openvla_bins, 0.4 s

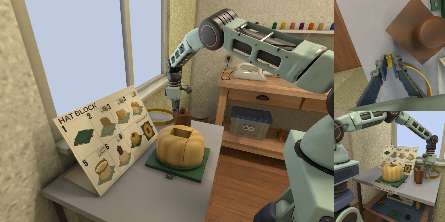R 55 37 960, 8 92 40, -37 40 -84, 13. Base. Camera 496, 2 -90 -43

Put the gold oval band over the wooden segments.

148 85 113 128 128 128 0 128 128 128
